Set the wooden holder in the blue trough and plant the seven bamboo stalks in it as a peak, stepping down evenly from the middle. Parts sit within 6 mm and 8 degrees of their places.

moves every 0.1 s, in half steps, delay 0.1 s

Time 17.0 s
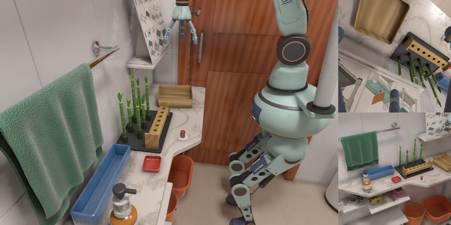C531 R512557521501600500489500401142t500418647i571541647m429541647e590469490

hold
B500502500
B499506500
B497511500
B496517500
B495523500
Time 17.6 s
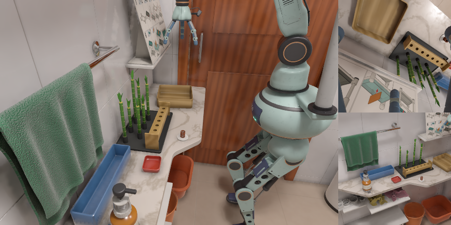C531 R513558518501600500489500401142t500418647i571541647m429541647e590469488

B494527500
B494530500
B493533500
B492535500
B492536500
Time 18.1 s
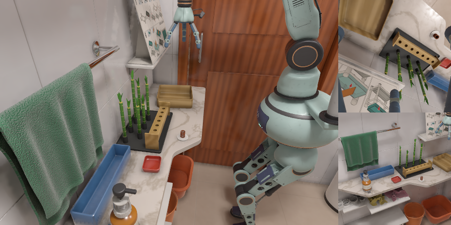C531 R514558501501600500489500401142t500418647i571541647m429541647e591469472

B493536501
B493534501
B493533500
B493530500
B494526500
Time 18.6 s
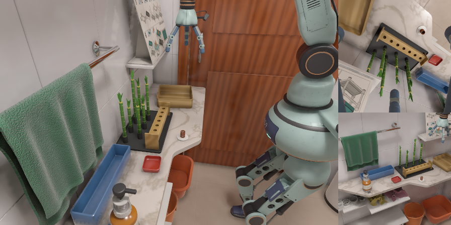C531 R516557482501600500489500401142t500418647i571541647m429541647e593469453

B496521500
B497517500
B498511500
B499505500
hold
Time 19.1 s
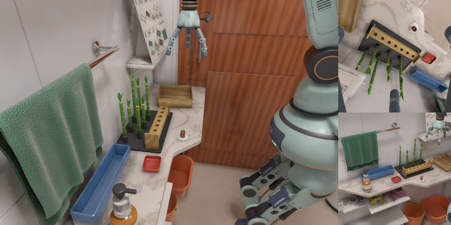C531 R517557472501600500489500401142t500418647i571541647m429541647e594469442

hold
hold
hold
hold
hold
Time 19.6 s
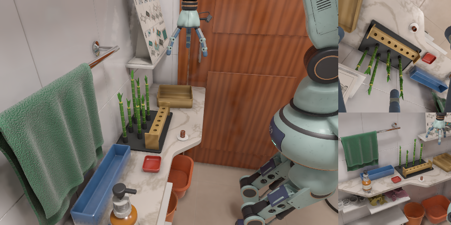C531 R517557472501600500489500401142t500418647i571541647m429541647e594469442

R494508490500504500500t500502500i498499500m502499500
R486516478500510498500t500512500i490494500m510494500
R480526468500514498500i490494500m510494500
R474532462502518498500t500510499i491495499m509495499
R470536454502522498500t500507499i491495499m509495499
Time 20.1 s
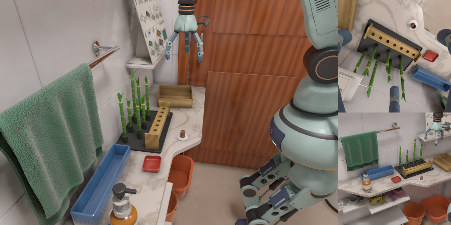C531 R514562467502600500481501402125t500429647i561535647m439535647e592470441

R466540448502524498500t500506500i490495500m510495500
R466544444502524500500t500505500i489494500m511494500
R464546442502526500500t500506500i489494500m511494500
R464544444502526500500t500507500i490494500m510494500
R464546442502528500500t500508500i490494500m510494500
